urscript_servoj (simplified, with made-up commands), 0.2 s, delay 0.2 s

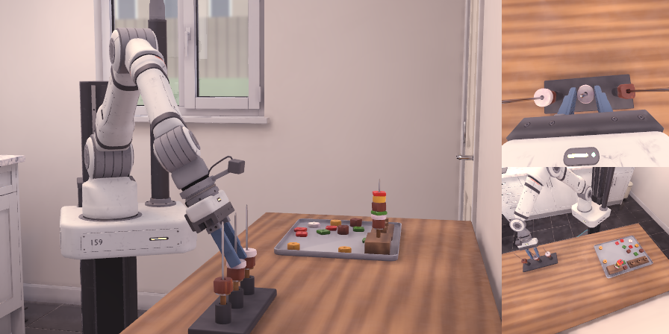R joints -8 44 83 37 42 100, 730 187 109, 23 44 -87, 88 -47 0, 34. Torso joints 510. Base. Camera 1973 -102 432, -96 25 -12, 25 97 0
servoj([-0.1425, 0.7658, 1.4399, 0.6496, 0.7266, 1.7499])
rq_move(176)
set_torso([0.510])
set_base([0.000, 0.000, 0.0000])

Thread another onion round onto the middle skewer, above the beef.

servoj([-0.1431, 0.7650, 1.4435, 0.6519, 0.7242, 1.7474])
rq_move(139)
set_base([0.000, 0.000, 0.0001])
